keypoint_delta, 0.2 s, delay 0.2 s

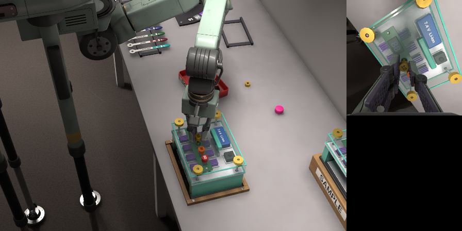R 70 992 865, 0 100 0, 97 0 -25, 16. Base. Camera 1135, 0 73 68, 100 0 0

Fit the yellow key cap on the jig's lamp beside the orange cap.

R500517500506500498495500501 B500500500
